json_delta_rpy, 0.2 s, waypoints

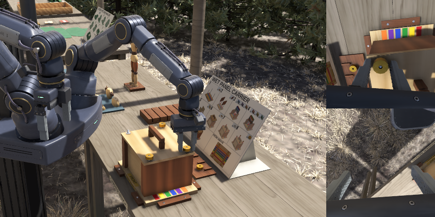R 269 -372 1141, 0 0 -100, 0 100 0, 110. L 572 -53 953, 0 0 -100, -87 -49 0, 34. Base. Camera 800 -1221 1629, -24 88 -41, 96 27 2

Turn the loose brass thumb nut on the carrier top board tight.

{"right": {"position": {"x": 0.1, "y": 1.0, "z": 0.4}, "rotation": {"roll": -0.1, "pitch": -0.1, "yaw": 0.0}}, "left": {"position": {"x": 0.5, "y": -0.1, "z": -0.7}, "rotation": {"roll": 0.1, "pitch": 0.0, "yaw": 7.1}, "grip": 0.00}, "base": {"forward": 0.1, "left": 0.6, "turn_left": -0.1}}
